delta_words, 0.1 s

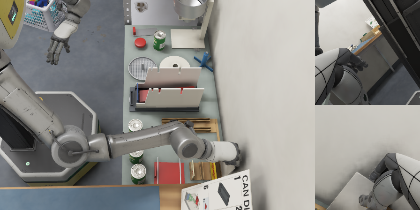R 304 1045 380, 36 93 -1, 93 -36 -2, 9, tips 15 32 134, 17 67 135, 7 47 81, -11 44 71. L -363 1099 848, -17 89 -41, 33 45 83, 104, tips 9 10 133, 25 -112 135, 7 -113 135, -11 -113 131. Base. Camera 1188, 4 87 49, 100 -5 0

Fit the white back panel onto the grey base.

R right 0 close 5t501503500i501495500m500500500r500500500 L right 0 tipaway 0m500500500r500500500 B500500500
